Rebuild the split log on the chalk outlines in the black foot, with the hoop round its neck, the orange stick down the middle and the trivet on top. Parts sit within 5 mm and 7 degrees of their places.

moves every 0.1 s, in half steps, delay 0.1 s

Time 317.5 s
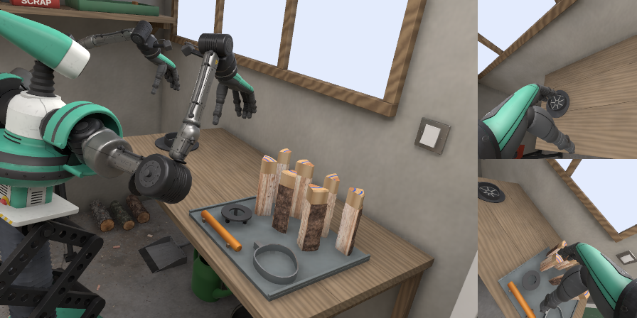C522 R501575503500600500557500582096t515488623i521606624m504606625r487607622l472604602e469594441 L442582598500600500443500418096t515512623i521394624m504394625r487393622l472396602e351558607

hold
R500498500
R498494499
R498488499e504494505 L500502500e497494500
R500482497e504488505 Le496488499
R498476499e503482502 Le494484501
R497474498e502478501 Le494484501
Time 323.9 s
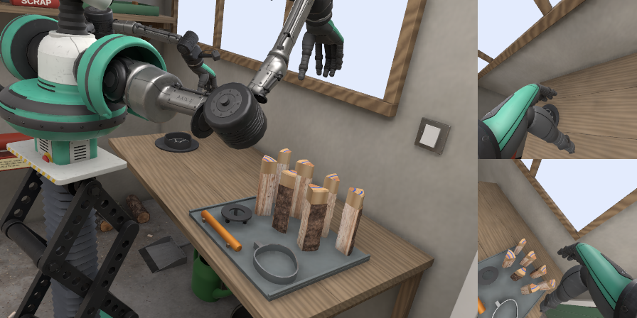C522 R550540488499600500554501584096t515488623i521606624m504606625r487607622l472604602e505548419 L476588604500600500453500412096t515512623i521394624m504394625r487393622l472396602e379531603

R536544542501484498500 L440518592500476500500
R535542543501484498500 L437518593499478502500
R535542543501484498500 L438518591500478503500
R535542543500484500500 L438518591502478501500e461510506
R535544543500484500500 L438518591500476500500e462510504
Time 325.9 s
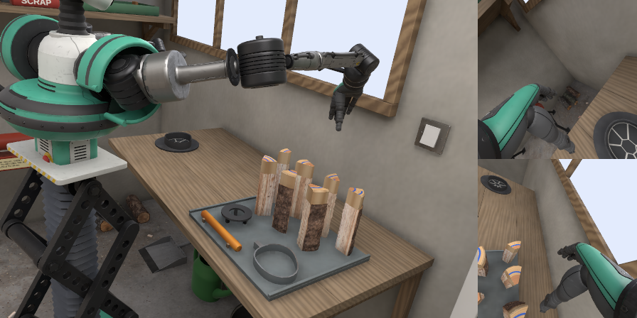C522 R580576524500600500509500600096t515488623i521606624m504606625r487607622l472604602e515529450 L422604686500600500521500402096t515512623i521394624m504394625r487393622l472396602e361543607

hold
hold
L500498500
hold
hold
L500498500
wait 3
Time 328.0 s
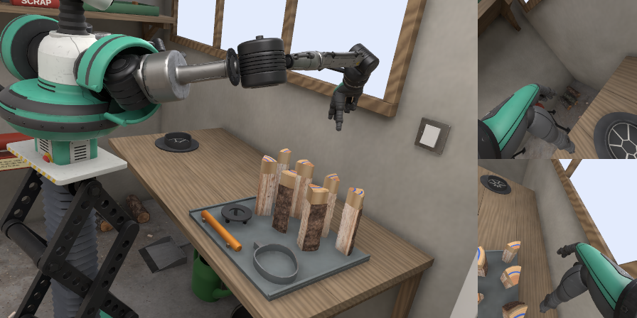C522 R580576526500600500507500600096t515488623i523606624m506606625r490540566l479539560e516529450 L420605685500600500522500403096t515512623i521394624m504394625r487393622l472396602e361543605

B488473532
B484466540
B482460547
B481457551
R500500500 B481456552
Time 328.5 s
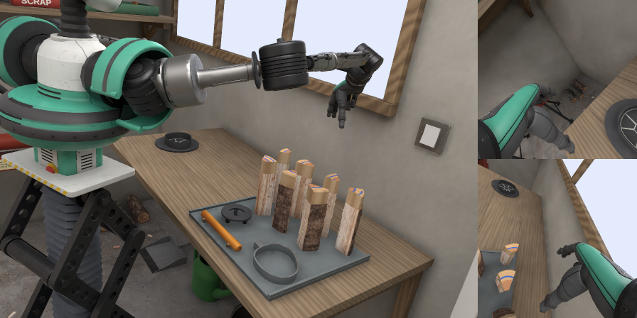C522 R583576533500600500494500600096t515488623i523606624m506606625r490540566l479539560e530529450 L403604669500600500535500406096t515512623i521394624m504394625r487393622l472396602e354543582

B481458551
B483462547
B485467540
B488475530
L498502503 B492483520
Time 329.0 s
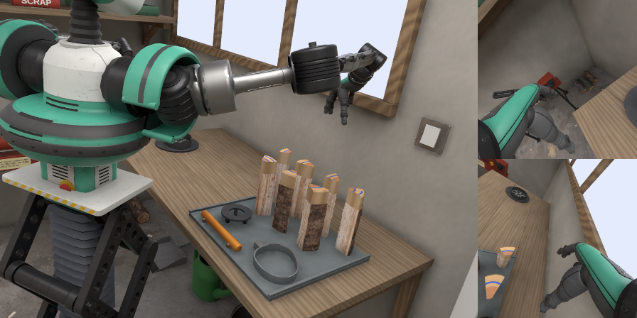C522 R585576542500600500479500598096t515488623i523606624m506606625r490540566l479539560e545529453 L386603649500600500549500413096t515512623i521394624m504394625r487393622l472396602e351543556

hold
hold
hold
hold
hold
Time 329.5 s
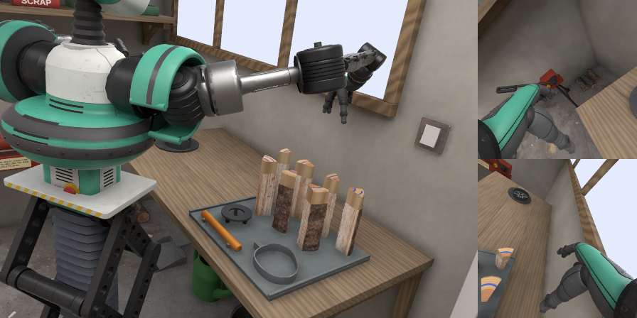C522 R584576545500600500477500597096t515488623i523606624m506606625r490540566l479539560e546529453 L383604648500600500551500414096t515512623i521394624m504394625r487393622l472396602e351543554

hold
hold
hold
hold
hold
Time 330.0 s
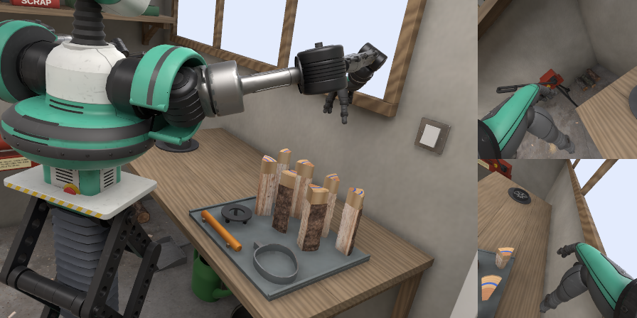C522 R585576544500600500477500597096t515488623i523606624m506606625r490540566l479539560e546529453 L384604648500600500550500414096t515512623i521394624m504394625r487393622l472396602e351543554

hold
R498506486500488500500t500502501i500497501m500499500 L500494483500506500500
R497514470500474500500t500508502i500493502m500496500r500500499l500500499 L502490464500512500500
R494528448500454500500t500504501i501494501m500495500r500499500l500499500 L502482437500522500500
R489538430499436502500t500505500i501495500m500493500r500499500 L502476412500532500500
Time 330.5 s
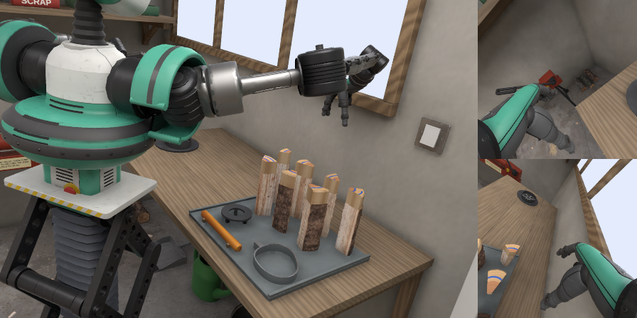C522 R584579539500600500461500592093t515493624i523600626m506603625r490540566l479539559e547531452 L384602641500600500543500410096t515512623i521394624m504394625r487393622l472396602e343542550

R489548414499422502500t500505500i500497499r500500501 L503470395500540500500
R488550409499414502500t500507500i500495500m500493500r500501500 L505470389500542500500
R487552406499412502500t500511500i500495500m500490500 L504470386498542499500
R487552406497412500500t500507500i500492500m500488500l500501500e502510501 L504470386498542499500
R489550410497416500500t500509500i500489500m500488500e498500499 L504472386497542500500
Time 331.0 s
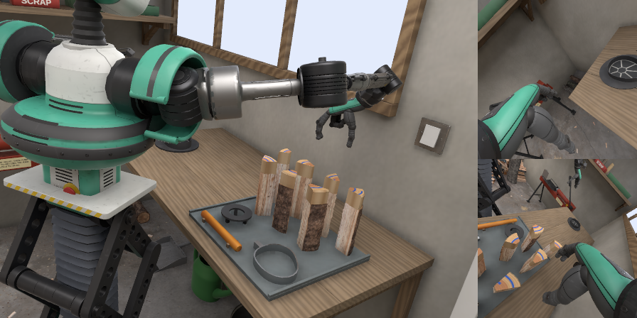C522 R581592516500600501410500544071t515504624i524592625m506590625r490540566l479539560e548537450 L385595614500600501510501400096t515512623i521394624m504394625r487393622l472396602e320543534

R491544418497424500500t500505500i500489500m500495500e498492499 L506470388497542500500
R492534437497442500500t500504500i500495500m500495500 L505472392497542500500
R494522458497460500500t500504500i500496500m500497500 L504472401498538499500
R497512478497480500500t500504500i500498500 L503480422498530499500
Rt500507500i500495500m500497500r500500499l500500499 L501486448497520500500
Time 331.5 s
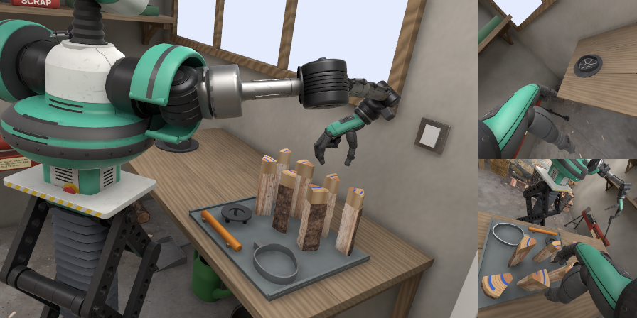C522 R579599503500600500400500500055t515511624i524581625m506581625r490541566l479539560e548536449 L386588589500600501477501403096t515512623i521394624m504394625r487393622l472396602e308547518

Rt500501500i500499500m500499500r500499500l500499500 L501494476497510500500
R500500503500500500500t499500500i500501500
Rt500499500i500502500l501500500
hold
Rr500501500
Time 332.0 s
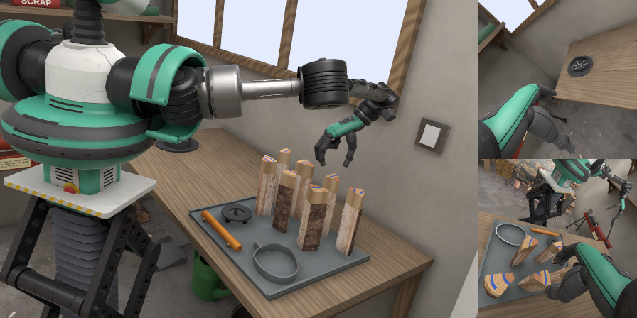C522 R579599503500600500400500500052t515514624i524580625m506580625r490540566l479539559e548536449 L386588585500600500473500404096t515512623i521394624m504394625r487393622l472396602e307548516

hold
hold
L500500500
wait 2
R502508497
R504518495500498500500
R506532495e498498513
R505542496
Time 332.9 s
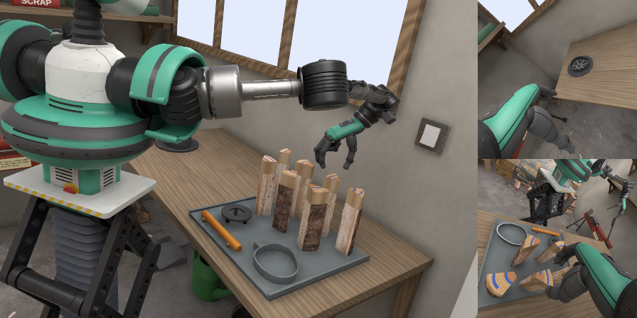C522 R579603502500600500400500499052t515514624i524580625m506580625r490540566l479539559e548537450 L386588585500600500473500404096t515512623i521394624m504394625r487393622l472396602e307548516

R504544498
R501544498
R500534500
R500524500
hold
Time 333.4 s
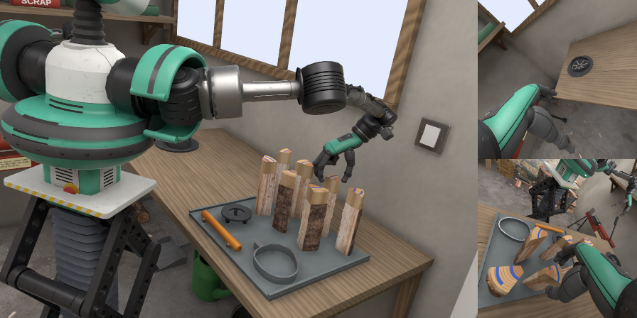C522 R580612501500600500400500499052t515514624i524580625m506580625r490540566l479539559e548539453 L386588585500600500473500404096t515512623i521394624m504394625r487393622l472396602e307548516

hold
hold
R500500500t500506500i500494500m500494500
Rt500511500i500489500m500489500
Rt500512500i500488500m500488500
Rt500511500i500488500m500488500
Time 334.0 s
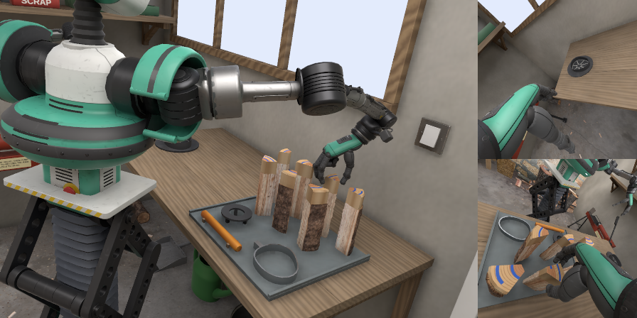C522 R580613502500600500400500499037t515521625i524573626m506573625r490540566l479539559e548539453 L386588585500600500473500404096t515512623i521394624m504394625r487393622l472396602e307548516

Rt500510500i500494500m500495500
Rt500500499i500499499m500499499
Rt501508498i499497499m500497498r500500499l500500499
Rt501514496i499493498m500492497r500500497l500500497
Rt502519495i499491498m500491497
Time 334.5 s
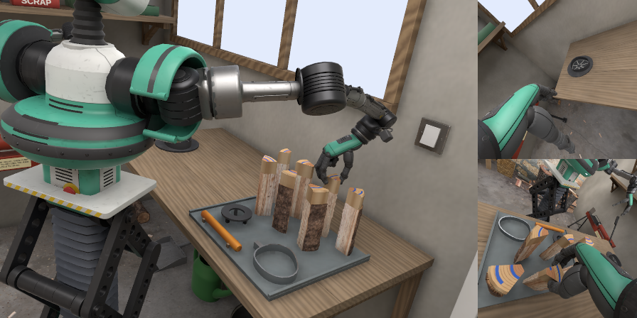C522 R580613502500600500400500499028t515525624i524567625m506568625r490540566l479539559e548539453 L386588585500600500473500404096t515512623i521394624m504394625r487393622l472396602e307548516

Rm500491497r500500497
Rt502519495i498490498m500489497r500500497l501501498
Rl501501498
Rr500500497l500501498
Rm500490496r500500497l500500498
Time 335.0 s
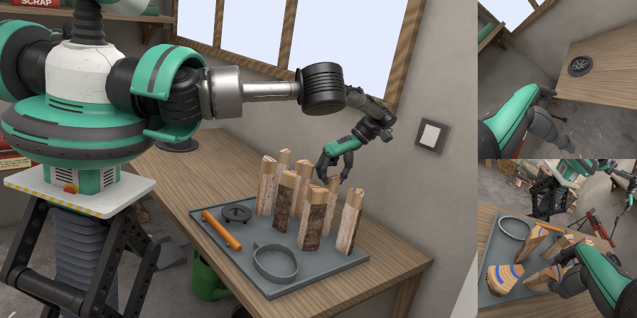C522 R580613502500600500400500499026t515526624i524566626m506567626r490540561l479540555e548539453 L386588585500600500473500404096t515512623i521394624m504394625r487393622l472396602e307548516

hold
R498498499r500501497l500501498
R498490499
R500480500
R500462500r499501499l500501499
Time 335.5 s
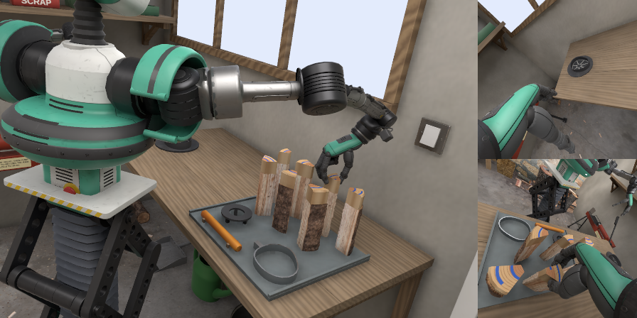C522 R580611501500600500400500499026t515526624i524566626m506567626r491541557l479541552e548539452 L386588585500600500473500404096t515512623i521394624m504394625r487393622l472396602e307548516

R502448501500502500500
R506446512500510500500
R514454528500524500500r500501499
R521472553500542500500
R525486573500558500500 L500500500
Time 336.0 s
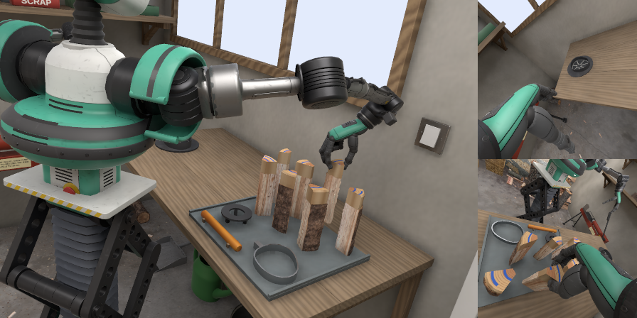C522 R583601507500600500401500515026t516526624i524566626m506567626r490542556l478542551e548536455 L386587585500600500473500404096t515512623i521394624m504394625r487393622l472396602e307548516

R521496590500568500500
R512498598501574498500e491496536
R500500602501576498500
R489498599502578497500
R474498595504578498500e504474471
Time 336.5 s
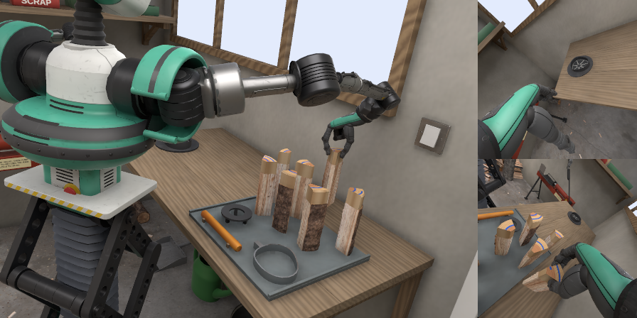C522 R585601531500600499429501570026t516526624i524566626m506567626r490542556l478542551e546536462 L386588585500600500473500404096t515512623i521394624m504394625r487393622l472396602e307548516

R462496592504578498500e505472464
R455496591504576498500
R450498592504576498500
R447498592502576497500e481452519
R440496588502578497500e469440539
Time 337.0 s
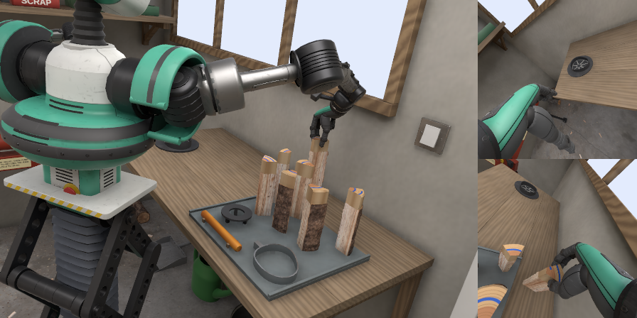C522 R575601553500600498487501599026t516526624i524566626m506567626r490542556l478542551e544527460 L386588585500600500473500404096t515512623i521394624m504394625r487393622l472396602e307548516

R429496579504576498500e443416567
R424498566504574498500e412400589
R435496544503560500500e426428570
R449496529501544498500e462472534
R457500521503536500500e491498513
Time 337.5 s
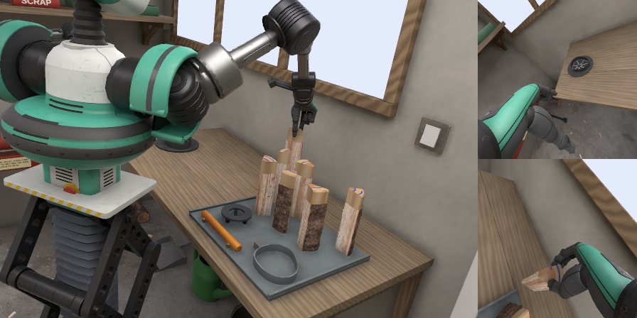C522 R559601568500600499541501591026t516525624i524566626m506567626r490543556l478542551e530510475 L386588586500600500473500404096t515512623i521394624m504394625r487393622l472396602e307548516

R460500520503536500500e498508513
R452498524502542501500e499514519
R435498534500552500500e501532533
R431498536501554498500e503544537
R446496530503544500500e503544532
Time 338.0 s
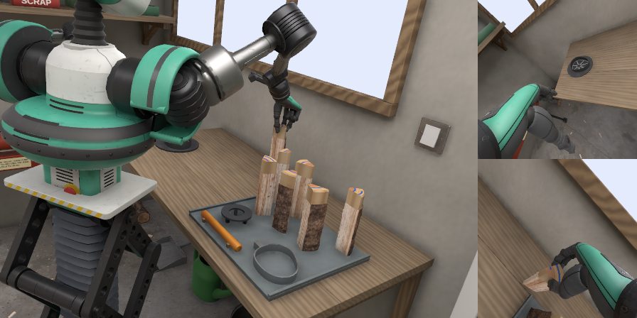C522 R545601576500600499573500569026t516526624i524566626m506567626r490543556l478542551e530516482 L386587585500600500473500404096t515512623i521394624m504394625r487393622l472396602e307548516

R471498516502526501500e502530521
R489498504502512501500e500514510
hold
R501498498500500500500
hold
